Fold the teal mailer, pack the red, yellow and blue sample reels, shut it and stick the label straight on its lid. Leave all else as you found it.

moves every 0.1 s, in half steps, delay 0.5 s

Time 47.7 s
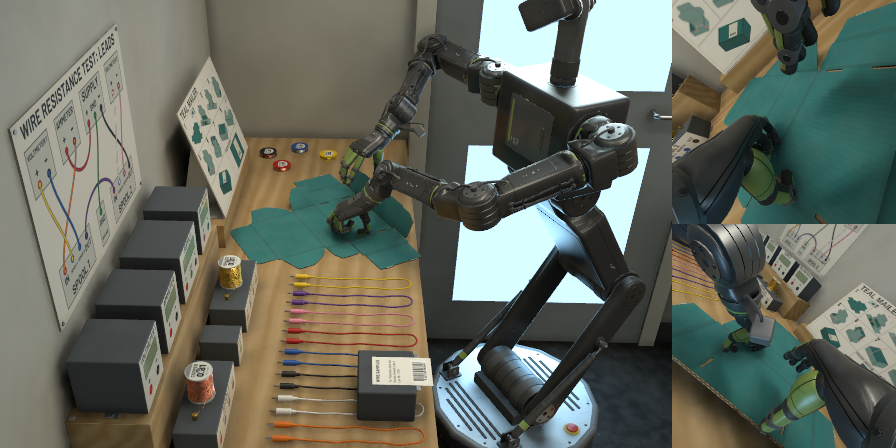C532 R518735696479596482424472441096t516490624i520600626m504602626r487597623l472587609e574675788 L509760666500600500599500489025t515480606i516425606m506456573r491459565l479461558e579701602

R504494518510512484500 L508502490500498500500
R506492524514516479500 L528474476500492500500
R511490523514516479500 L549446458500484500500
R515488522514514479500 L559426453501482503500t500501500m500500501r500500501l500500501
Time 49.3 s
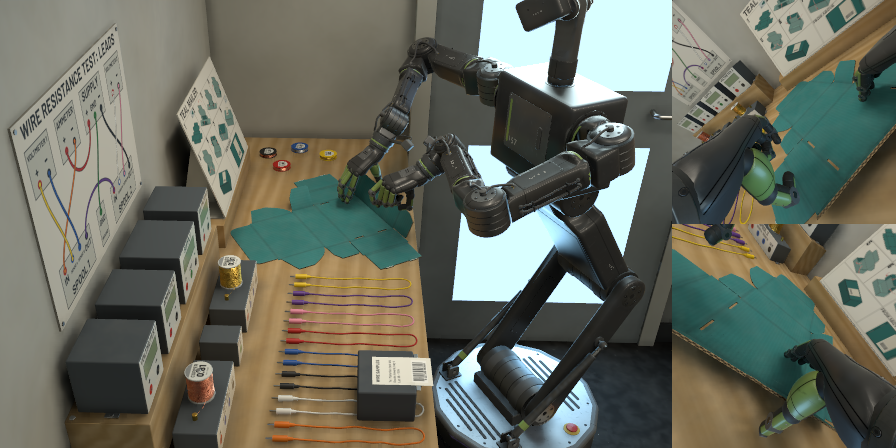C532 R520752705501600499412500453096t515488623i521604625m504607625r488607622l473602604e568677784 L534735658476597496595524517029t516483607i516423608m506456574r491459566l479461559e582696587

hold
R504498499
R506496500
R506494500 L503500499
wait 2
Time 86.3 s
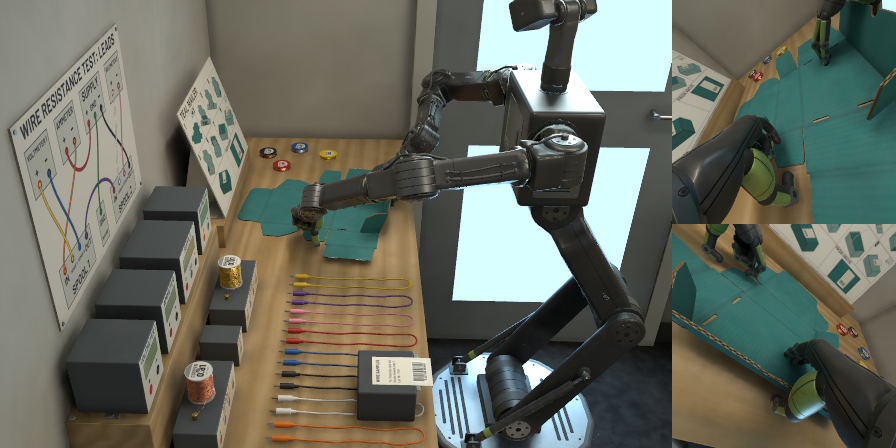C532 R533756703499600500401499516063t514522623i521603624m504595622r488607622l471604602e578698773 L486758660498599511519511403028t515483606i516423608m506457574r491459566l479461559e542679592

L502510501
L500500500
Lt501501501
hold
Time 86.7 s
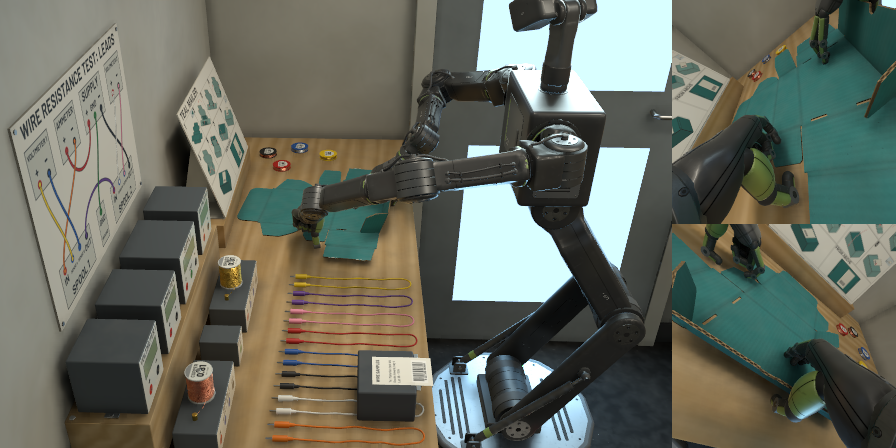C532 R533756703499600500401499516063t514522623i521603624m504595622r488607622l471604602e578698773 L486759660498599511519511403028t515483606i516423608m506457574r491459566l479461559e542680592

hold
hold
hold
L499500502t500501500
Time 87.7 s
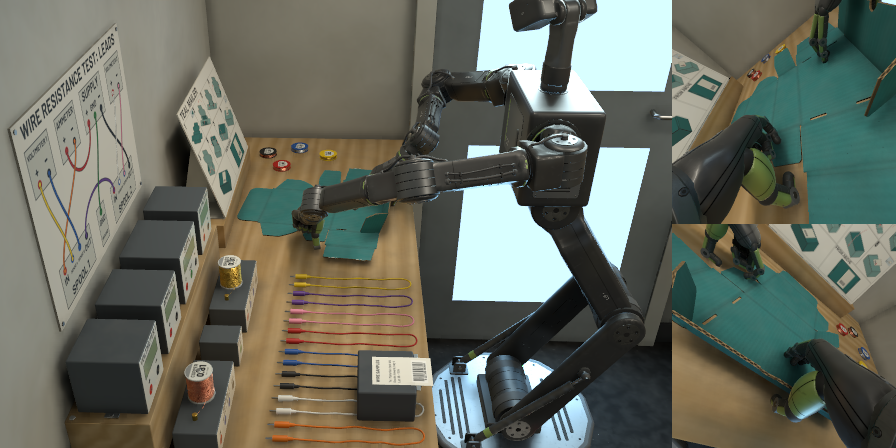C532 R533756703499600500401499516063t514522623i521603624m504595622r488607622l471604602e578698773 L486760660498599511519511403029t516484607i516423608m506457574r491459566l479461559e542681592

L500502511t501499499
L502502511
L500500500
hold
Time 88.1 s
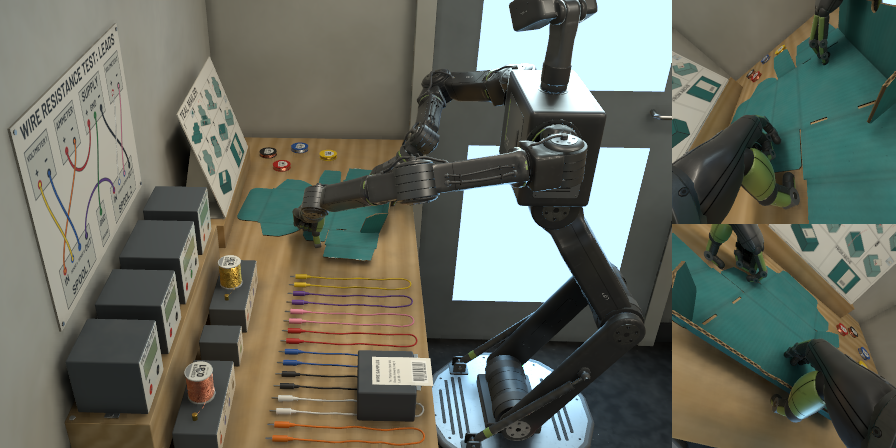C532 R533756703499600500401500516063t514522623i521603624m504595622r488607622l471604602e578698773 L486760662498599511519511403030t516484607i516423608m506457574r491459566l479461559e542681593

hold
hold
hold
hold
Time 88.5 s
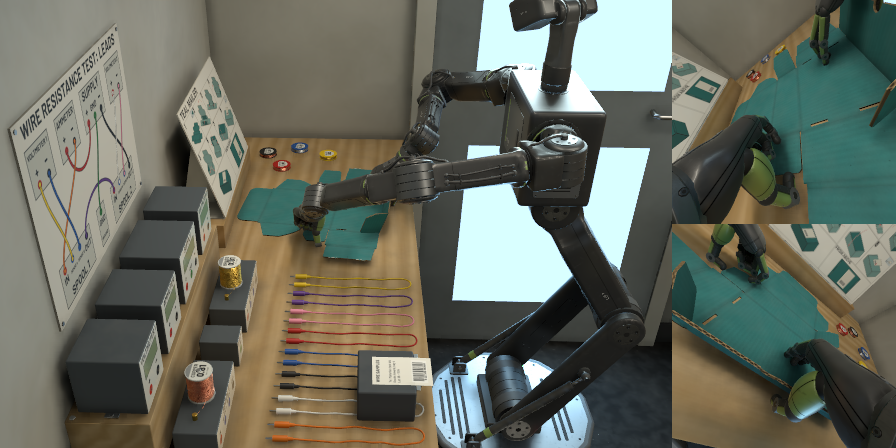C532 R533756703499600500401499516063t513522623i521603624m504595622r488607622l471604602e578698773 L487760663498599510520511403029t516484607i516423608m506457574r491459566l479461559e542682594

L500500506500498500500
L500500511
L500496511
L500494511
L500490513
L502486513
L503480516
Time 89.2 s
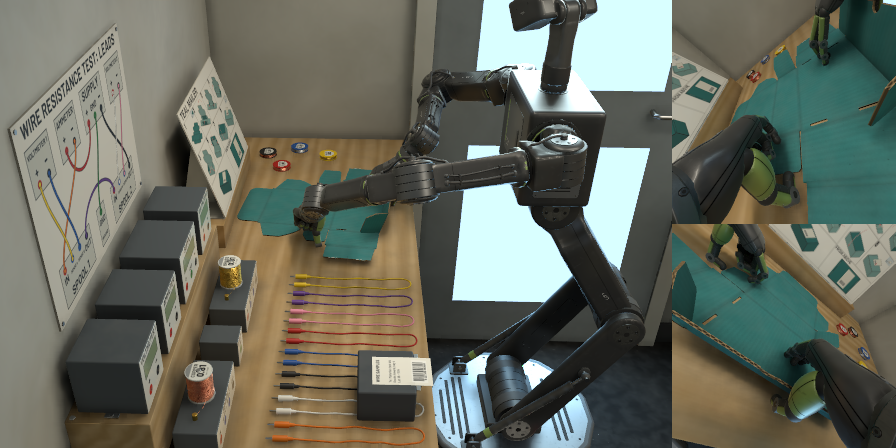C532 R533756703499600500401499516063t513522623i521603624m504595622r488607622l471604602e578698773 L487760663498599511520511403029t516483607i516423608m506457574r491459566l479461559e542681593

L502476518t501498499
L505476523t501497499
L506476525
L506476530t502496498
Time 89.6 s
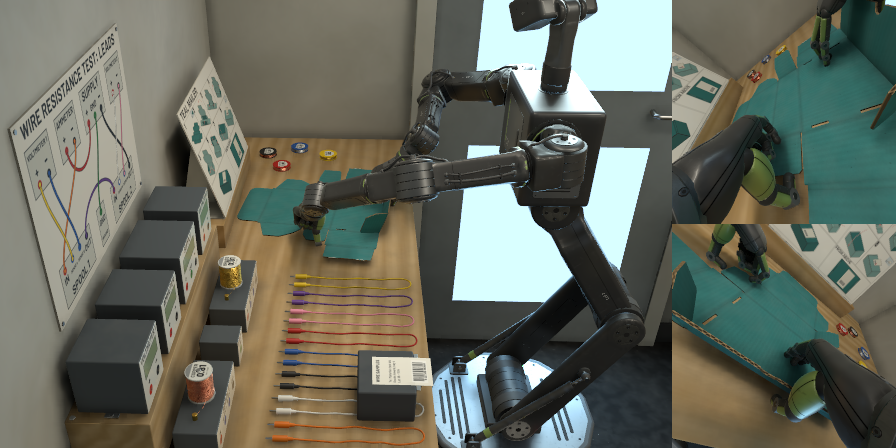C532 R533756703499600500401499516063t513522623i521603624m504595622r488607622l471604602e578698773 L486759664498599510520511403030t516485607i516423608m506457574r491459566l479461559e542681594

L507480534t503496498
L508486537
L509492539t503496498
R510534501i500496501m501502501 L509498541504500499500
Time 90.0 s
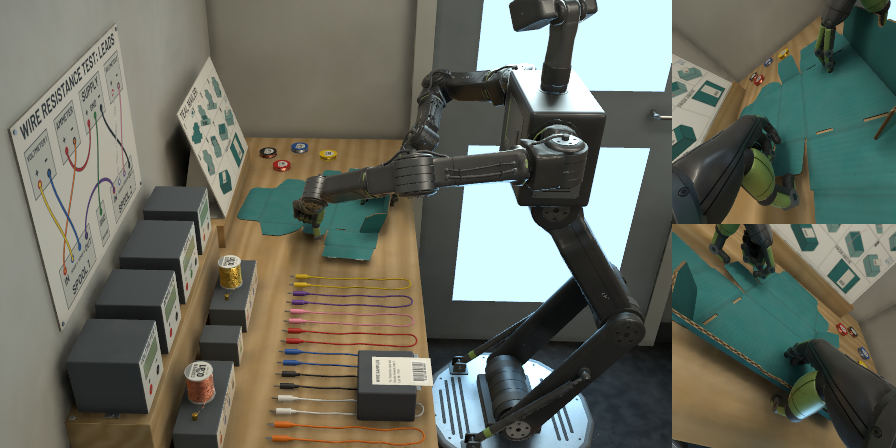C532 R533756703499600500401499516063t513522623i521604624m504595622r488607622l471604602e578698773 L487754665497599510520511403031t514485608i516423608m506457574r491459566l479461559e542677594

Ri501496501 L510502544508500501500t503498499
Rm502501501 L506512536508500501500
Ri502496501m503498502 L504518518506500500500t502502501
Rt500500501m503496502 L501520504t501504502
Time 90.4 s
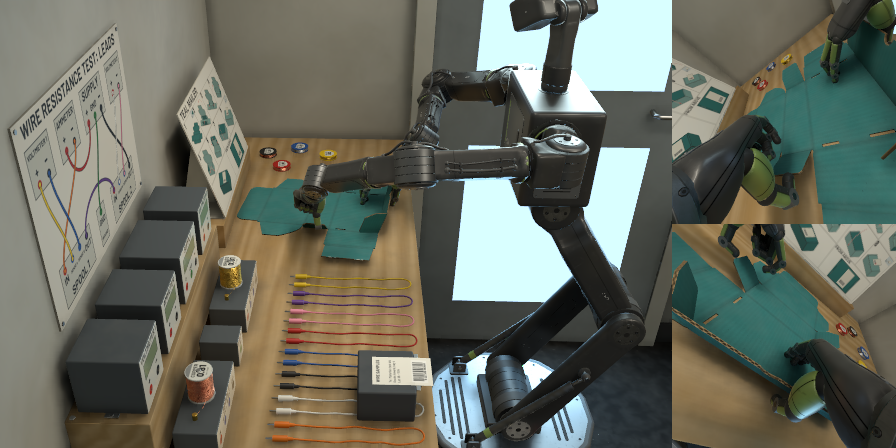C532 R533756703500600500401499516063t514522623i521604624m504596622r488607622l471604602e578698773 L487748669497599510520511403029t515484607i516423608m506457574r491459566l479461559e542673596

Lt501506502
Rt500501500 L496502499t500508503
Rt500501500m501496502 Lt499508502
Ri500496501m500496502
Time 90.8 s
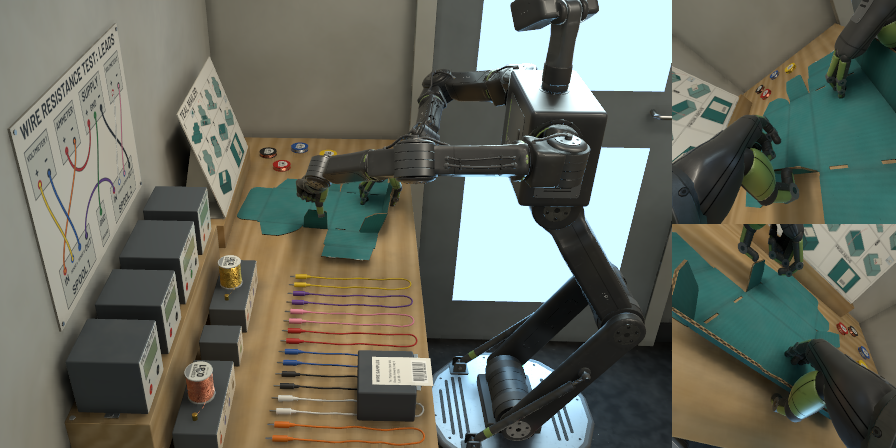C532 R533756703500600500401500516063t514523623i521605624m504597621r488607622l471604602e578698773 L488745676497599514520515403024t517478605i516423608m506457574r491459566l479461559e541672598

R510534501i499496501
Rm499496502
Ri499496501
Lt499499499
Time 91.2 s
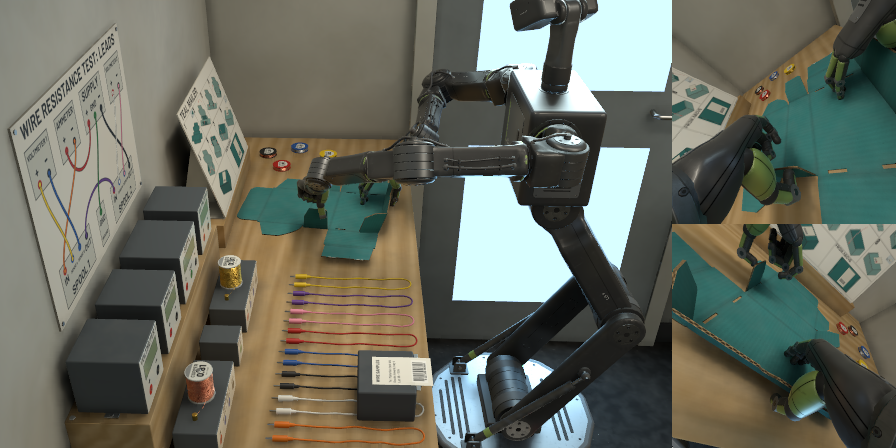C532 R533756703500600499401500516063t515523624i522605624m505596621r488607622l471604602e578698773 L489746677497599515520515403027t518481606i516423608m506457574r491459566l479461559e541673598

Rm501496502 L499502502
Ri501496501m502496502 L501508509506500500500t499498499
Rm503496502 L505512515514502503500
Ri502496501 L506508519520500503500t499499499
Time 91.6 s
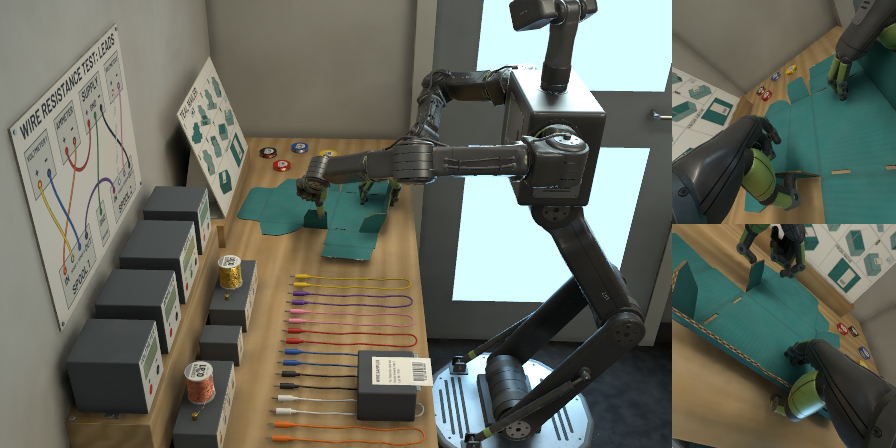C532 R533756703500600499401500516063t514522624i521605624m504596621r488607622l471604602e578698773 L488745677497599516520516403032t517486608i516423608m506457574r491459566l479461559e541673598

L505504523524500504500
R510532501 L505504523528500506500t500499499
L503508520528500506500
L503514522522500504500
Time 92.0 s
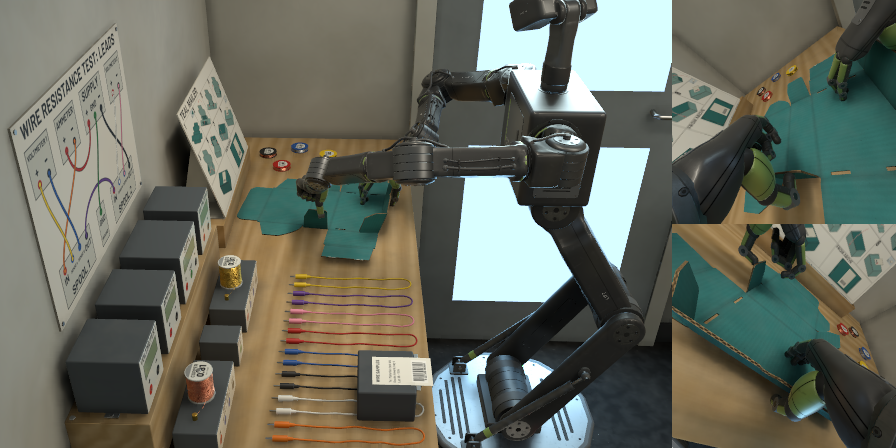C532 R533756703500600499401500515063t514522624i520604623m504596621r488607622l471604602e578698773 L488746678496598517520518404030t516485607i516423608m506457574r491459566l479461559e541674598

Ri499496502m499501502 L501520526518500504500
Ri498496501 L502522524t501501500
Rm498500501 L504522518
Ri499496501m499499502 L502522513
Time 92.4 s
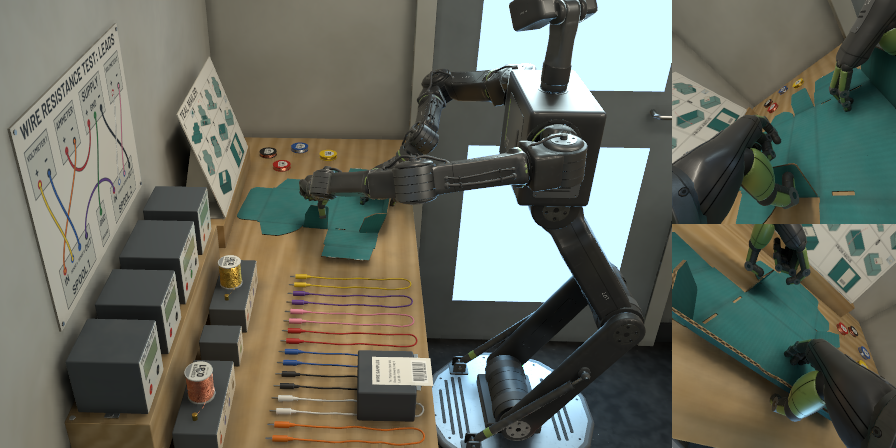C532 R533756703500600500401500516063t515522624i522604623m505596621r488607622l471604602e578698773 L490747683493594534519535408029t515483607i516423608m506457574r491459566l479461559e542683593

R510532501499500485500m500497502 L502522511
Ri501496502 L500514506t500501500
hold
hold
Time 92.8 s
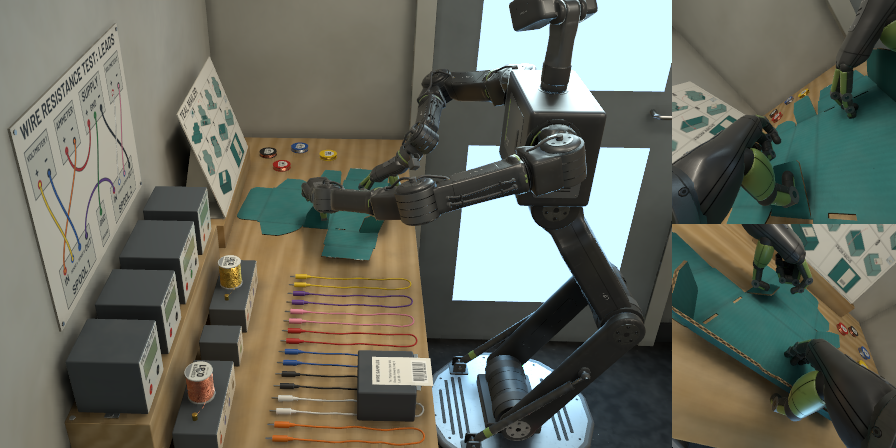C532 R533756703500600499401500516063t514523624i521604624m504596621r488607622l471604602e578698773 L490750688491588546517547413028t516483606i516423608m506457574r491459566l479461559e544694594

Rm502500502 L498490495498500499500t500499500i500503500
Ri502496502m503499502 L497480490496500499500t501495500i501505500
Ri503496502m503498502 L495474483494500498500i501505500
Ri503496501m504497502 L495472479492500497500t501495500i501504500
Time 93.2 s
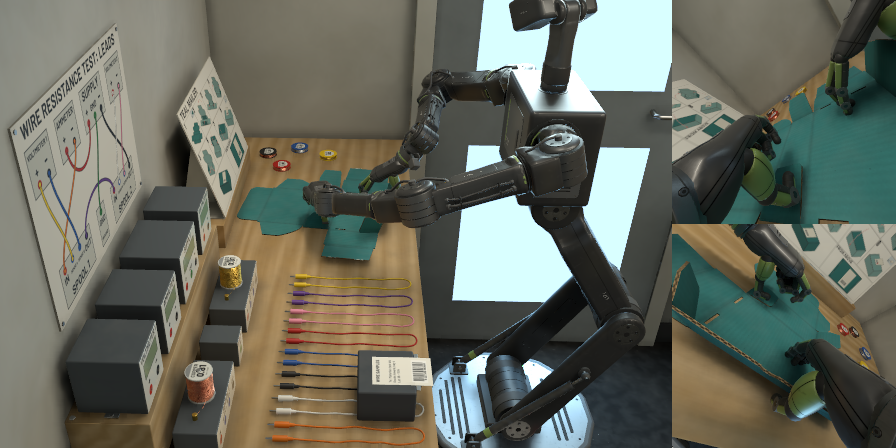C532 R533756703500600499401500515062t514523624i520605624m503596621r488607622l471604602e578698773 L491754691491589546518547413029t516483607i516423608m506457574r491459566l479461559e545697597

Ri503498500m503496502 L492474474490500499500i500502500
Ri502501500 L493482472488500498500
R511532500i500504499m501496502 L493488472484500496500t499501499i500502499
Ri499504498m500496502 L494494475482500496500t500498498i501505498m501500498r499500498l500500498
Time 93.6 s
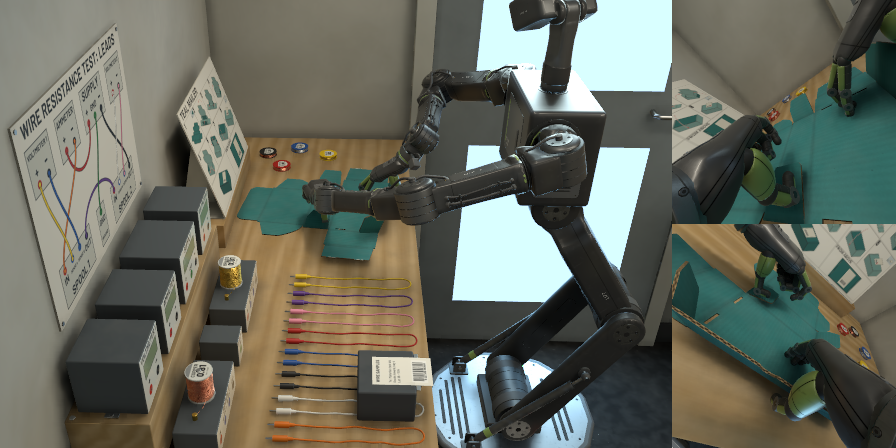C532 R533756703500600499401500516062t514523624i521604624m504596621r488607622l471604602e578698773 L491752690491589544518545412026t516482607i516426608m506457574r491459566l479461559e544694596

Rt500501500i497504498m499496502 L495498477484500496500t500494498i501508497m501500497r499500497
Ri497505498m499496502 L495502479486502497500i501505499m500500497l501500497
Ri496496501m499496502 L495506485489510507500t500501501i499495502m500500502r500500502l500500502
Ri498496501 L493508489493520514500m500500502r500500502l500500502
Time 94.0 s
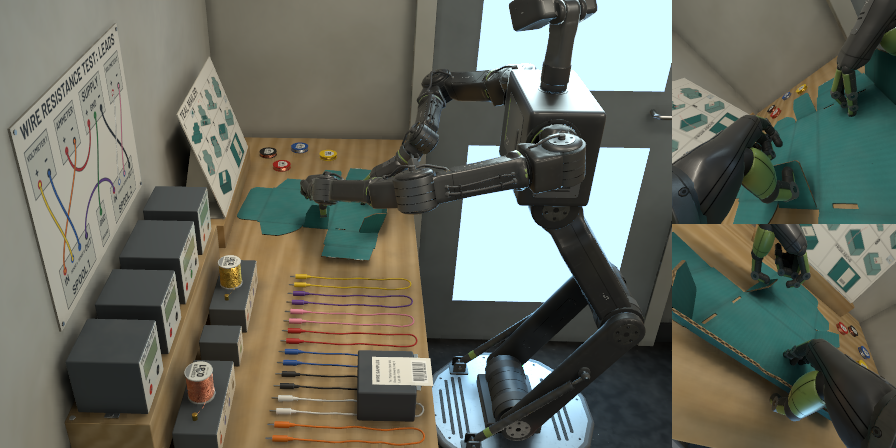C532 R533756703500600499401500516062t515522624i522603625m505595621r488607622l471604602e578698773 L490747685492592539518540410020t517478607i517429608m506457574r491459566l479461559e543686593

Ri500496501 L495510490496526518500m500500503r500500502
Ri502496501m501496502 L495512490495526520500r500500501
Ri504496502m502496503 L497512490495526520500
Ri505496502m503496503 L495510490496524518500
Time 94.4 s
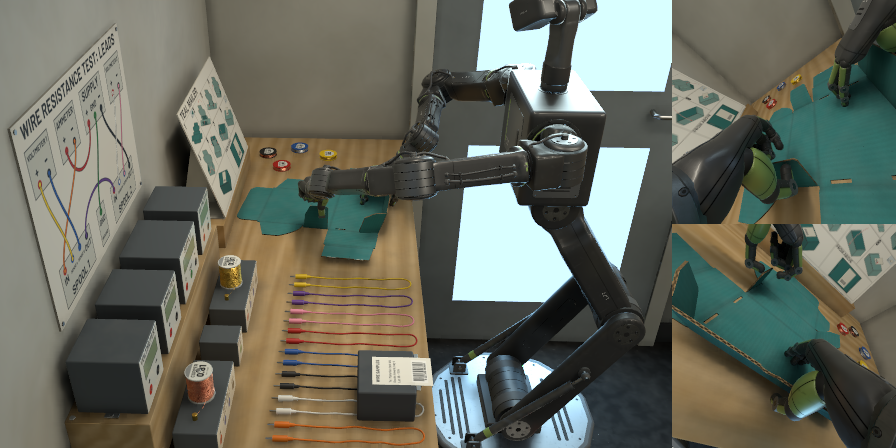C532 R533756703500600499401500516063t514523624i520607624m504596621r488607622l471604602e578698773 L489747679494596526519527406012t517473605i518436605m507457571r490459563l479461557e542679594

L490508486497516509500
Ri504496501 L485506484499506504500
L489502490
hold
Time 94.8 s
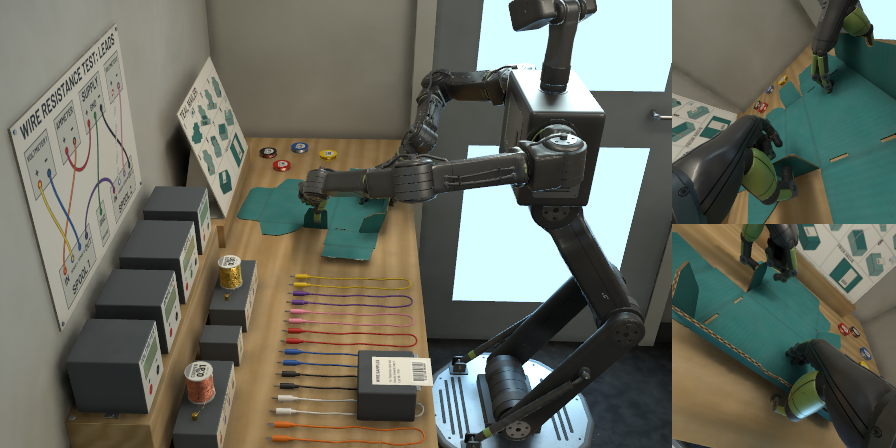C532 R533756703501600499401501515064t514522624i519607623m503595621r488607622l471604602e578698773 L487749676486596524499524403018t517476606i517429608m506457574r490460565l478461559e542682594

hold
L499486497t499507501i499493500
L499470497
L502446494
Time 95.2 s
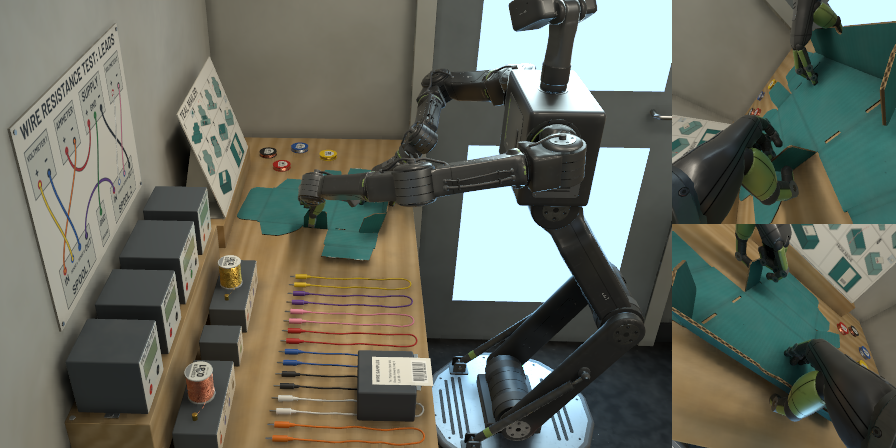C532 R533756703501600500401501516064t515522624i522606624m505595621r488607622l471604602e578698773 L485751673481595523485521403018t517476606i517429608m506457574r490460566l478461559e542684596

L507434492501498498500
L518450492502490494500t500501500
L531478492504480489500
L535488491505476485500
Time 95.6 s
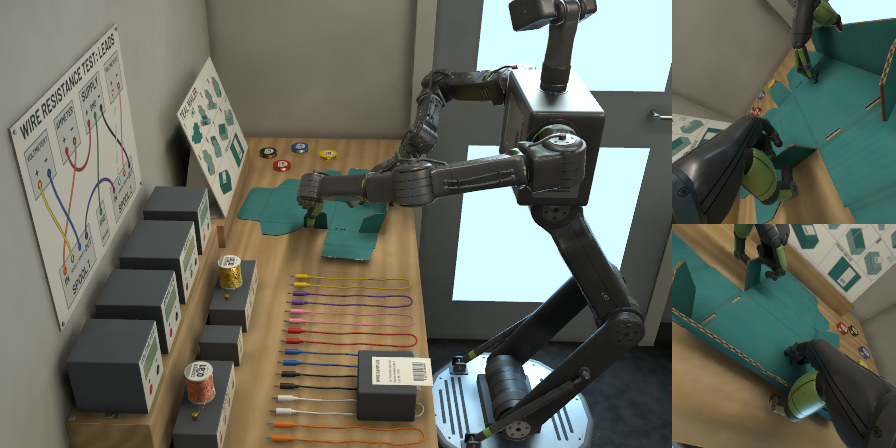C532 R533756703501600500401501516064t515521624i523606624m506594621r488607622l471604602e578698773 L485750673481595523486521403021t517478606i517428608m506457575r490460566l478461559e542684595

L536488489505474485500
L538488490505474485500
L537488492505474485500
L535488491505476485500
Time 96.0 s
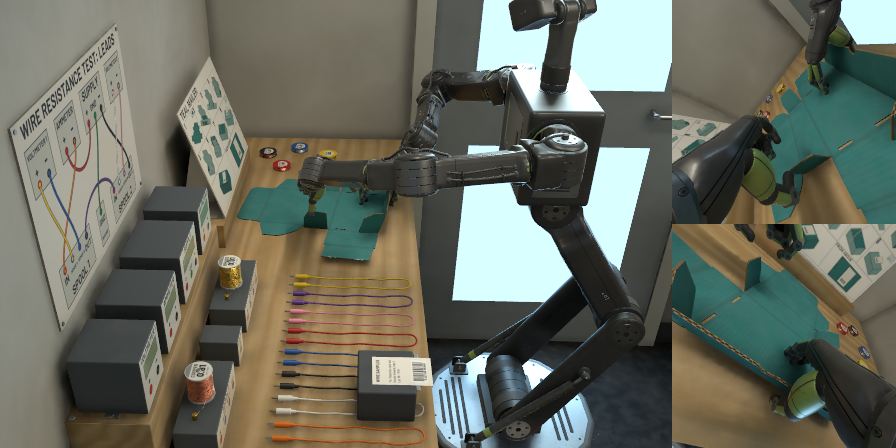C532 R533756703501600500401501516064t515521624i523606624m506594621r488607622l471604602e578698773 L487738672481595523489521403029t516483607i516422608m506457575r490460566l478461559e542675590

L535490491507476487500
L535496491505472493500
L532500488501470498500
L532502488500468500500
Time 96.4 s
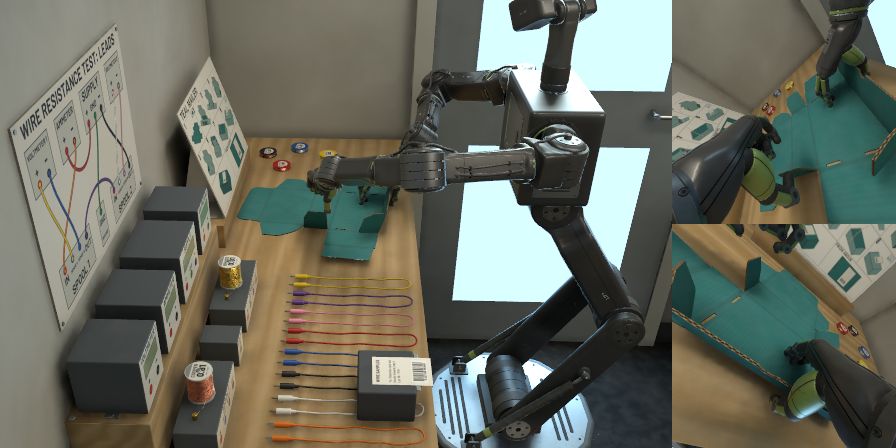C532 R533756703501600500401501516064t515521624i523606624m506594621r488607622l471604602e578698773 L495736670487596524510525404029t516483607i516422608m506457575r490460566l478461559e545668581

L532502488502468501500
L533502486502468501500
L531502485501468503500
L530502487499468502500e506470524
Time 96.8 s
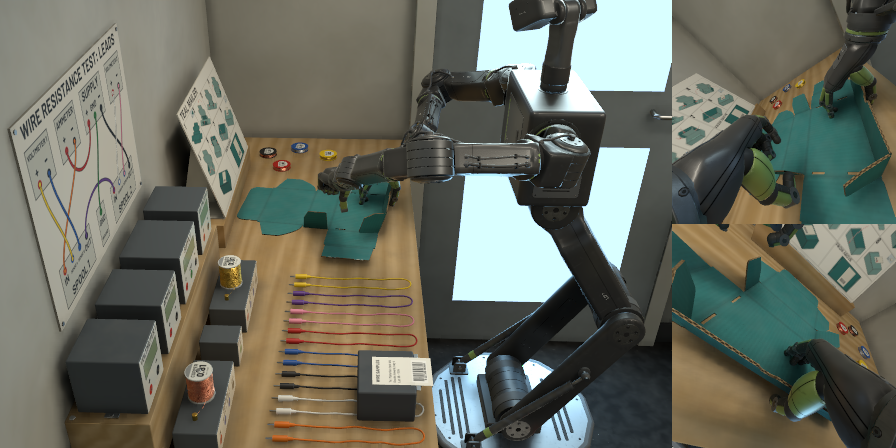C532 R533756703501600500401501517064t515521624i523606624m506594621r488607622l471604602e578698773 L503734668491596526531528409029t516483607i516422608m506457575r490460566l478461559e547658577

L530504487500468500500e502486511
L533504486500470500500e499498508
L530506487499472502500e495508502
L520524492499482502500e487536495
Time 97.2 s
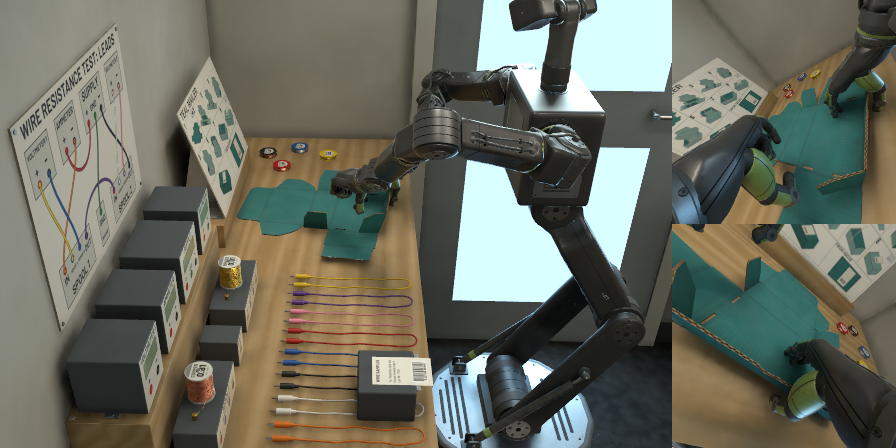C532 R533756703501600500401501516064t515521624i523606624m506594621r488607622l471604602e578698773 L510735665484596525552529420029t516483607i516422608m506457575r490460566l478461559e550646581

L505542498e482558485
L498552499e483568483
L498552499e486568485
L500550500e490570481
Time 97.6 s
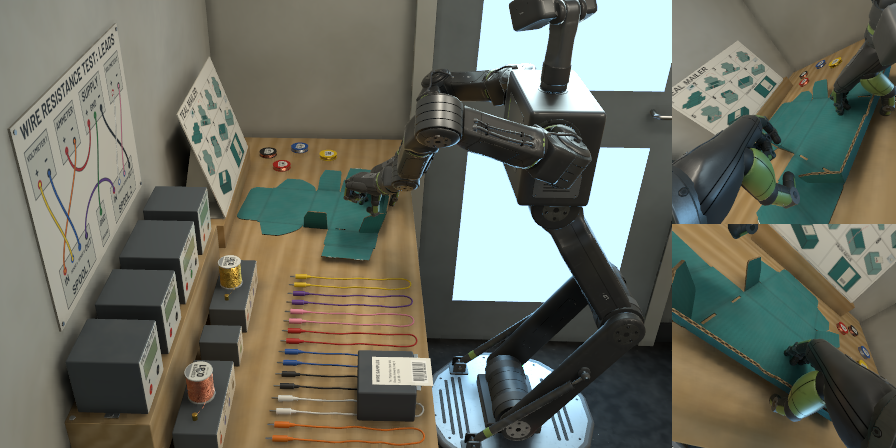C532 R533756703501600500401501516064t515522624i523606624m506594621r488607622l471604602e578698773 L517735662478595521570530435029t516483607i516422608m506457575r490460566l478461559e550642583

L500546500e494566481
Ri497496501m498502501 L501530498e498540489
Ri496496501m497501501 Le499518497
Ri495496501m496500501 Li500501500
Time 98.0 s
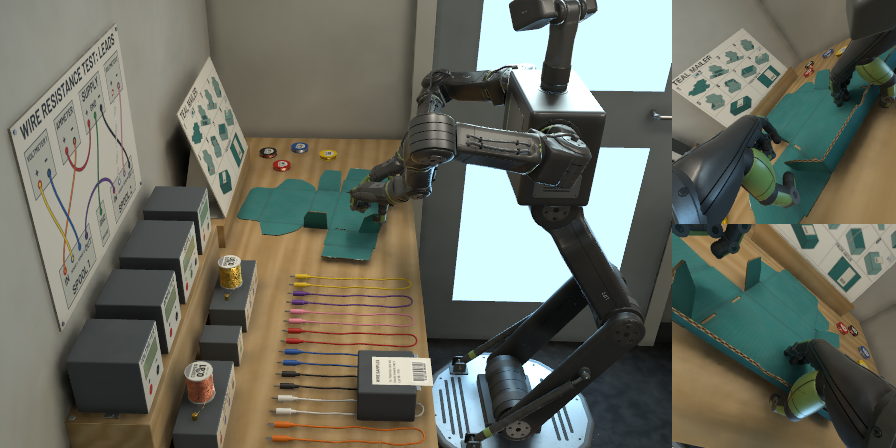C532 R533756703501600500401501516064t515522624i523606624m506594621r488607622l471604602e578698773 L519743661476595519574531441029t516483607i516422608m506457575r490460566l478461559e547653581

Ri497496501m497498502r500500499
Ri499496501m499496502
Ri502496502m501496503r501500499 L499500502
Ri505496502m503496503
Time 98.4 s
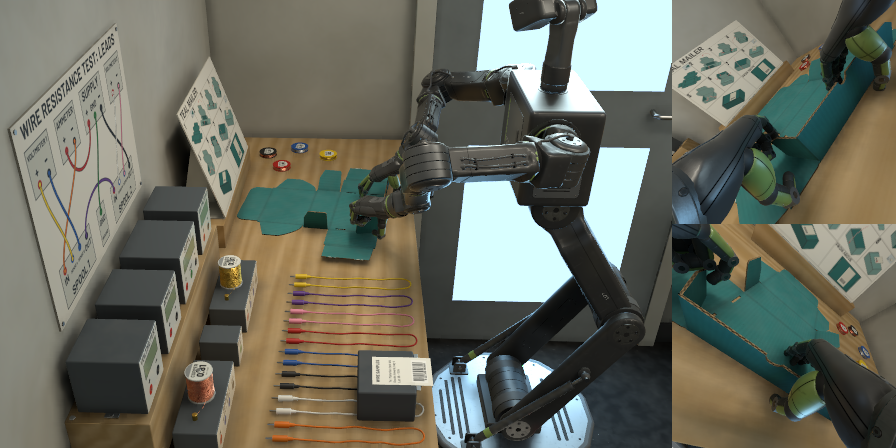C532 R533756703501600500401501516064t515522624i522607624m505595621r488607622l471604602e578698773 L519752661475595519574531441029t516483607i516422608m506456574r490460566l478461559e546665578

Rm504496503r500500501 L501502503e501508492
Ri505496501m504496502 Le501508492
Lm499500499
Li500502499
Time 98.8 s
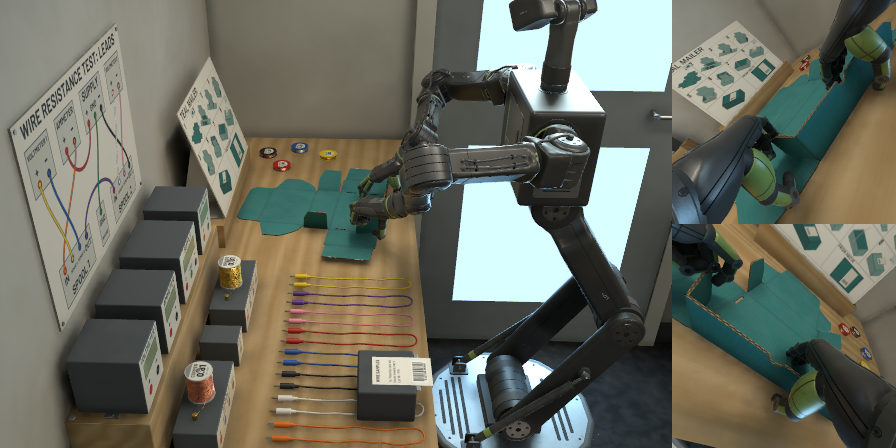C532 R533756702501600499401501515064t513523623i518607623m502595620r487607621l471604602e578698773 L519752661475595519574531441029t516483607i516422608m506456575r490460566l478461559e546666578

Rm500496502
Ri500496501m498496502
Rt500502500i499496501m497496502 L497504508498508499500e501510498
Ri499496501m496496502 L492502516498518499500
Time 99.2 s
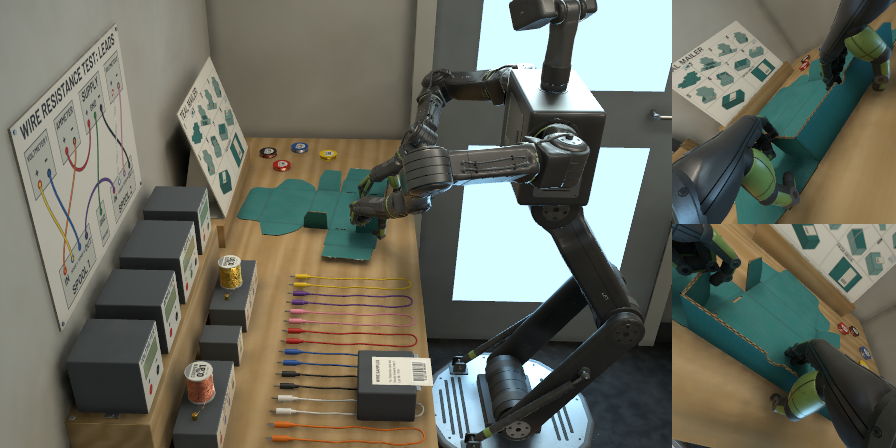C532 R533756703501600499401501516064t515522624i522607624m505595621r488607622l471604602e578697773 L519752661475595519574531441029t516483607i516422608m506456575r490460566l478461559e546667577

Ri499496501 L488502521501524498500
L486500522500524500500m501501500
Ri502496502r500500499 L487500523500526500500i500501500m501500501
Ri504496502m500496503r500501499 L495498526500532500500i500500501
Rm502496503 L499498525500534500500i500499501
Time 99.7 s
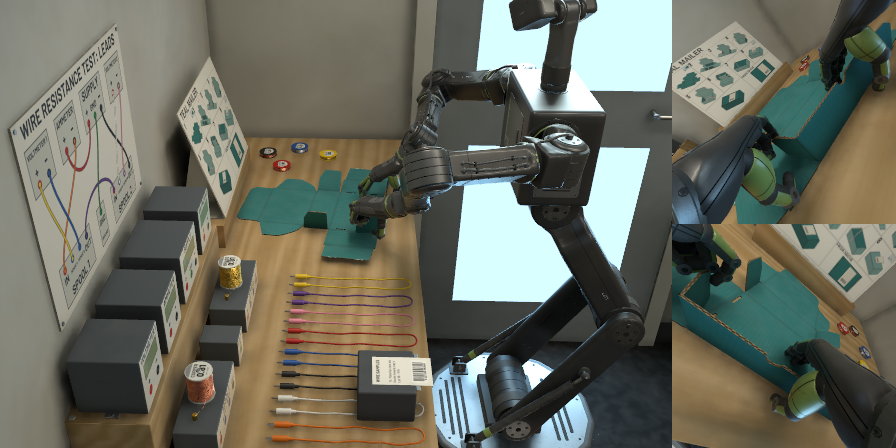C532 R533756703501600499401501516064t514522624i521607623m504595621r487607622l471604602e578698773 L519752662476595520573531440029t516483607i516423607m506456574r490460566l478461559e546667577

Ri505496502r501500500 L499498525502534501500i500499500
Rm502496503r500499500 L500500523501532498500
Rt501501500 L505500523501532498500
L508502524500530500500m499500500
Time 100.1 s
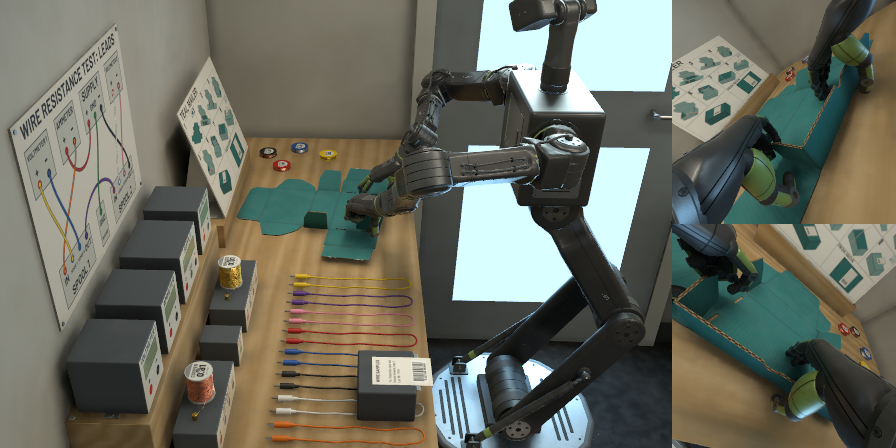C532 R533756703501600499401501515064t513522624i519607623m503594620r487607622l471604602e578698773 L516752666480595523561531427028t516483607i516424607m506457574r490460566l478461559e546668577

Ri501496501 L508502524500528500500
Ri499496501m499497502 L509502522502528501500
Ri498496501m498497502 L512504521502528501500
L512504519501528498500
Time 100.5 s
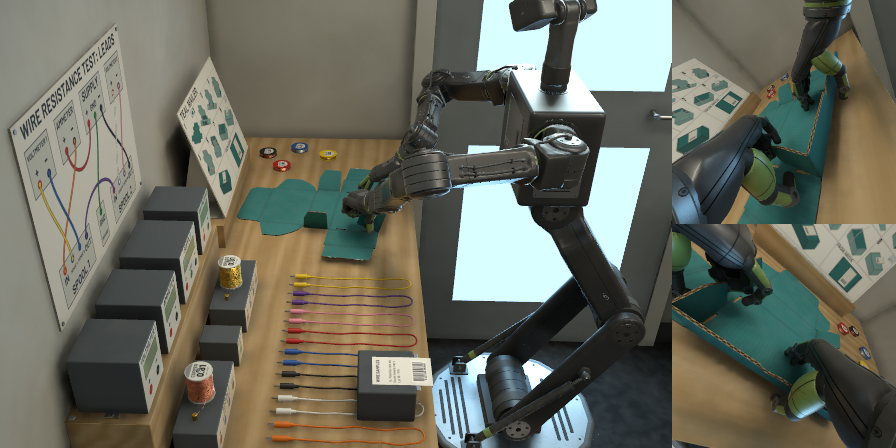C532 R533756703501600500401501516063t515522624i522607624m505594621r488607621l471604602e578698773 L517752672487595527541531414029t516483607i516423607m507457574r490460566l478461559e545669578

L514504520501528498500
L518506521500530500500m501500500
L525508524500534500500e496528522
L527506525500528500500
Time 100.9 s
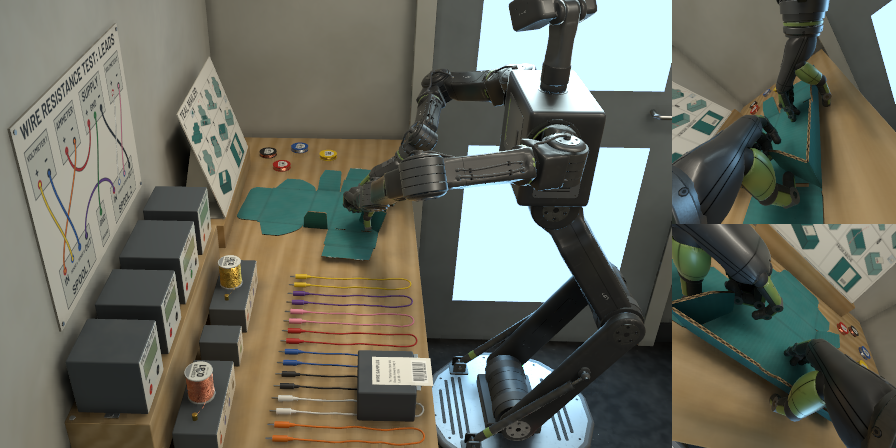C532 R533756703501600500401501516063t515522624i522606624m505594621r487606621l471604602e578698773 L519753677493595530520531407029t516484607i516423607m506457574r490460566l478461559e545673581

L525502520500516500500
L523498513t501500499
L519498507
L510500501
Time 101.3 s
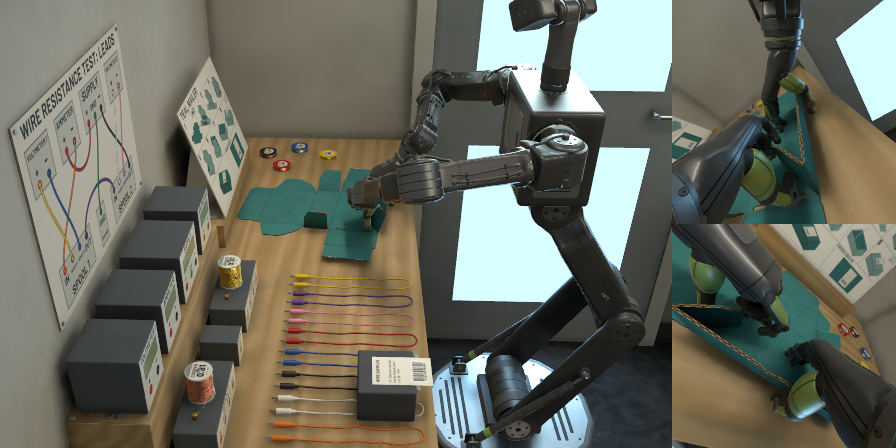C532 R533756703501600499401501515063t514522624i521606624m503594621r487606621l471604602e578698773 L522754681500595531499531405029t516484607i516423607m506457574r490460566l478461559e544677585

hold
L504500501501500498500
L504500501t503501500
hold
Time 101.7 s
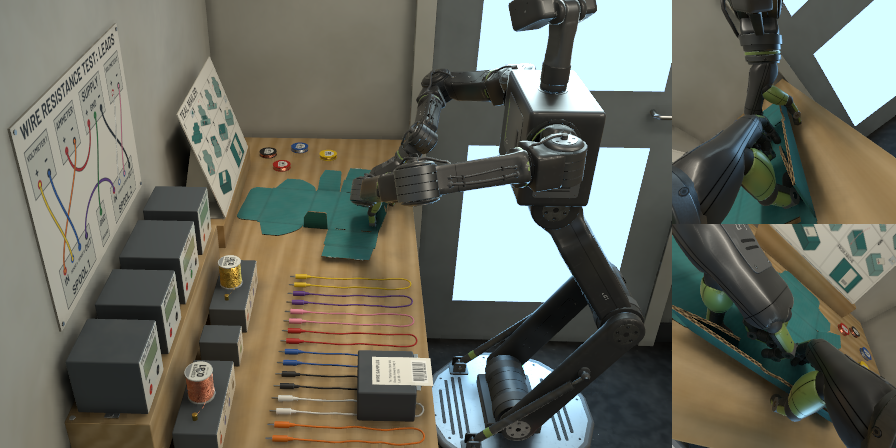C532 R533756703501600499401501515063t514522624i520606624m503594621r487606621l471604602e578698773 L528755686504595530486530406029t516484607i516423607m507457574r490460566l478461559e543679588

hold
L480480491500498500500t503495499i501505500
L459456479500494500500i500505500
L451436464500490500500t500495500i500505500
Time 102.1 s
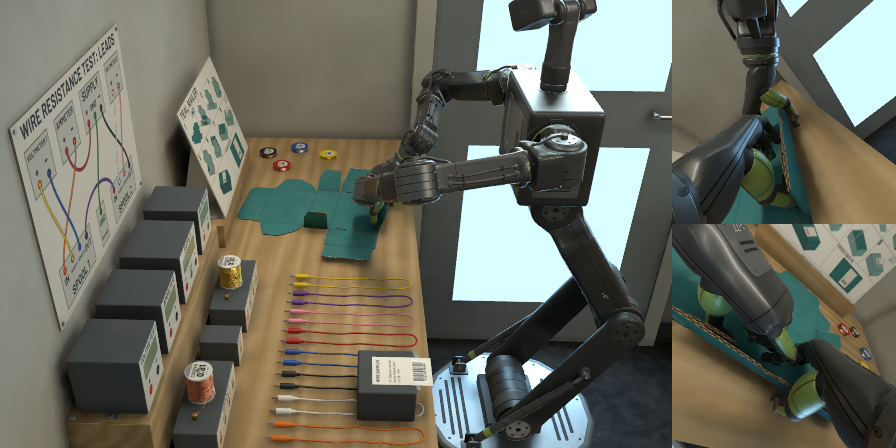C532 R533756703501600499401501515063t514522624i520606624m503594621r487606621l471604602e578698773 L529755686504595530486531406028t514483607i516423607m507457574r490460566l478461559e543679588

L460430452500490500500t500497500i500503500
L456434446496494501500
L448448450493498502500t500502500
L436470471493500508500t500498499i501505499m500500499r500500499l501500499
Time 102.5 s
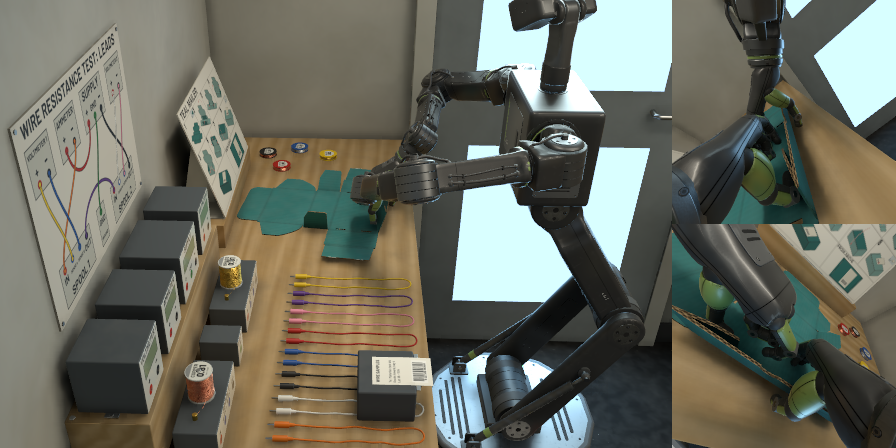C532 R533756703501600499401501515063t514522624i520607624m503594621r487606621l471604602e578698773 L526752685504595530486531406025t517481606i517425607m507457574r490460566l478461559e543678588

L429492491495502515500t499500500i500501500m499500500r500501500l501500500
L427502503496502518500t500495499i500504499m500500498r500500498l500500499
L427502503497502520500t500500501i499497501m500500501r500500501l500500501
L428502504496502522500m500500501
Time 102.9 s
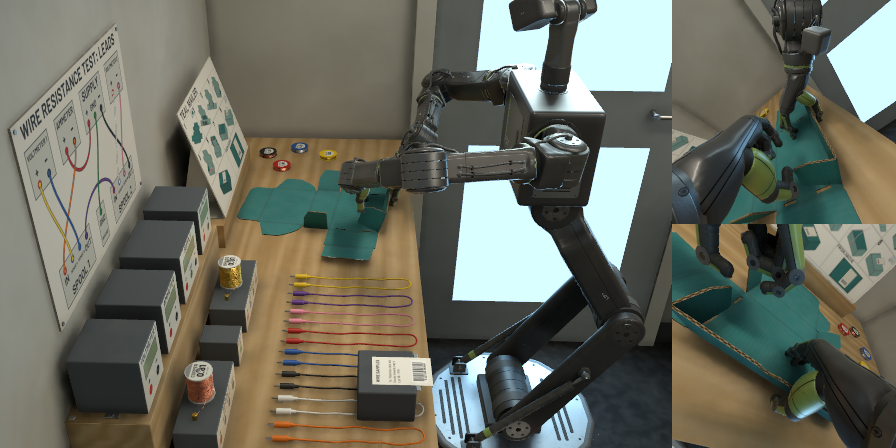C532 R533756703501600499401501515063t514522624i520607624m503594621r487606621l471604602e578698773 L517738674502596529491529405019t517477606i517429607m507457574r490460566l478461559e545668580

L430504505497500520500
L440518506498500512500i500499500
L453534507
L475546506
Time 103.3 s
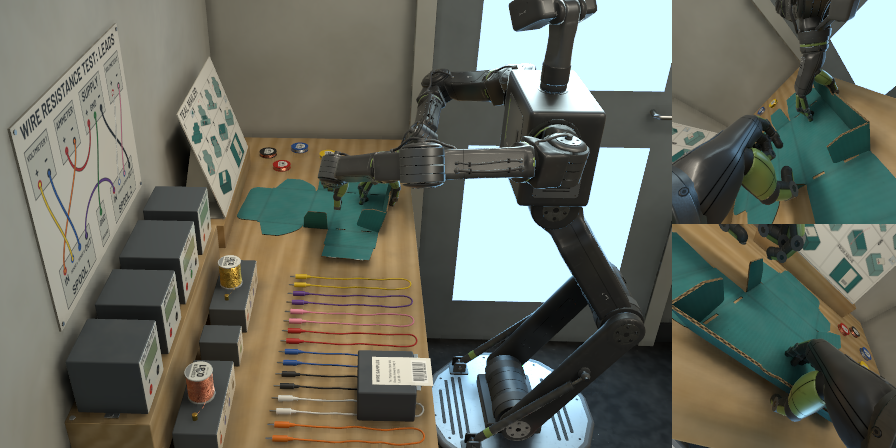C532 R533756703501600499401501515063t514522624i520607624m503594621r487606621l471604602e578698773 L501736672492596525488524404016t516475606i517433607m506457573r490460565l479461559e544667584

L492550506
L501546503
L501538503
L500522500
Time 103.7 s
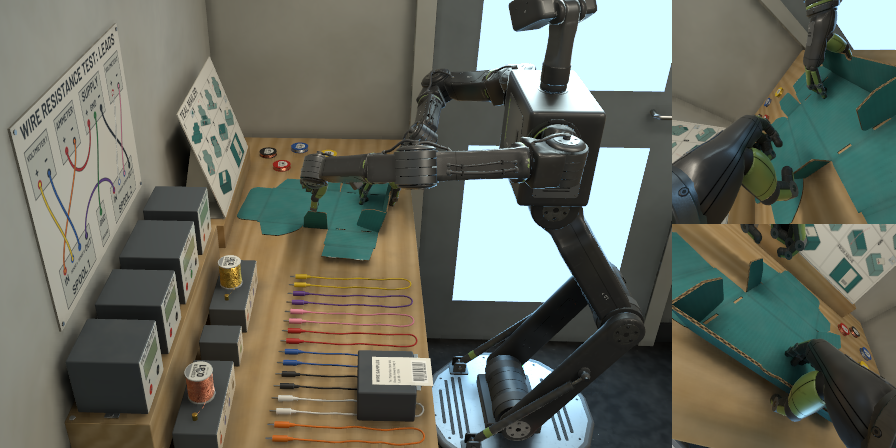C532 R533756703501600499401501515063t514522624i520607624m503594621r487606621l471604602e578698773 L486739673481595524484521403019t517476607i517429608m506457574r490460566l479461560e542672592

hold
hold
hold
hold
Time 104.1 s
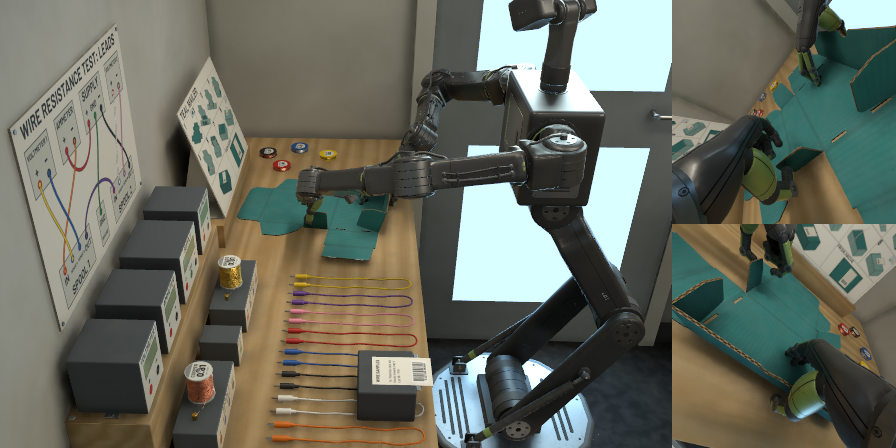C532 R533756703501600499401501515063t514522624i520607624m503594621r487606621l471604602e578698773 L484749674481595524484521403019t517476607i517429608m506457574r490460566l479461560e542681597

hold
L501500498
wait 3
Lt501495500i501505500
hold
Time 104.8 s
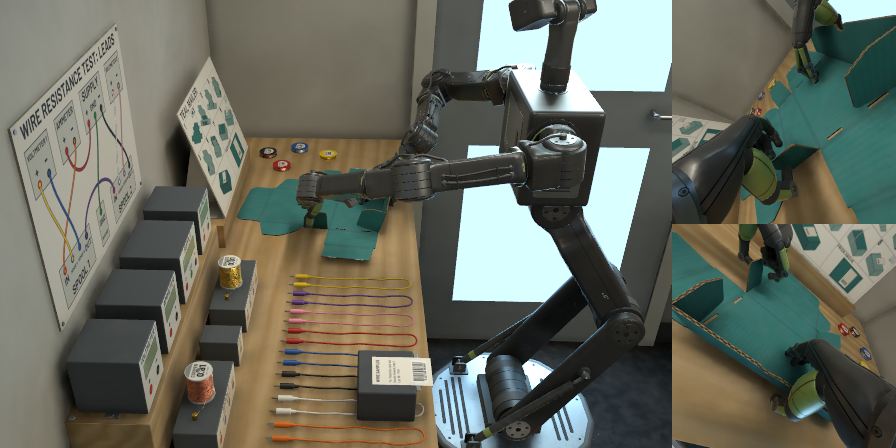C532 R533756703501600499401501515063t514522624i520607624m503594621r487606621l471604602e578698773 L484751674481595524485521403019t517476607i517429608m506457574r490460566l479461560e542683598

L499498502i501505500
Li500505500
Lt500499500i500505500
L500500500t500498500i500505500
Lt500497500i501505500
Lt500496500i501505500
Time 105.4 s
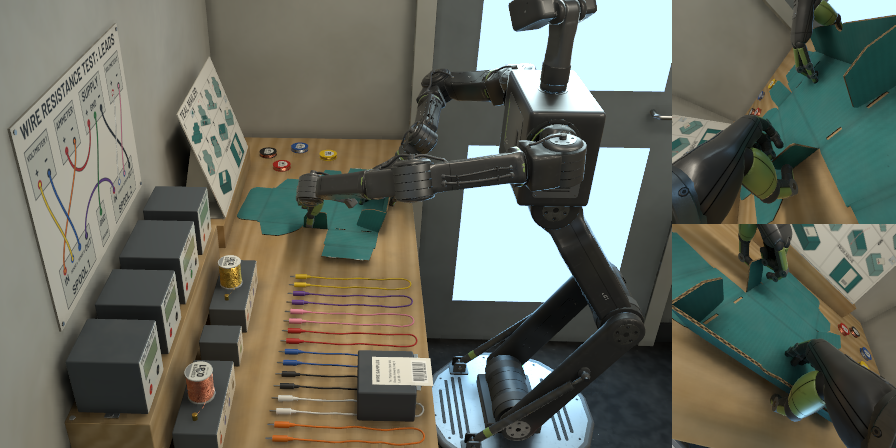C532 R533756703501600499401501515063t514522624i520607624m503594621r487606621l471604602e578698773 L484751673481595524485521403013t517473607i518433608m506457574r490460566l479461560e542683598

Lt500496500i500505500
Lt500496500i500505500
Lt500502500i500505500
Lt500501499i500501499
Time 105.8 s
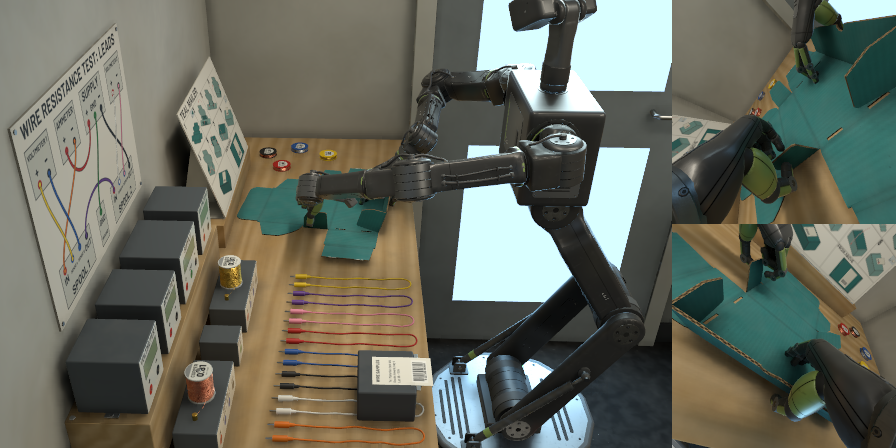C532 R533756703501600499401501515063t514522624i520607624m503594621r487606621l471604602e578698773 L484751674481595524485521403008t517471607i518438608m506457574r490460566l479461560e542683598

Lt501496497i501503497m500500499r500500499l500500499
Lt501488494i502509494m500500497r500500497l500500497
Lt502483491i503514491l501500497
Lt502484491m500500497r500500497
